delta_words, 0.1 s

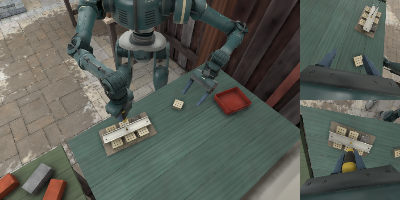R -112 667 405, 0 100 0, 53 0 85, 28. L 195 702 525, -49 77 -41, -64 0 77, 80. Base. Camera 837, 0 81 59, 100 0 0

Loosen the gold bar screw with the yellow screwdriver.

R left 2 away 3 cw 29 close 28 L right 0
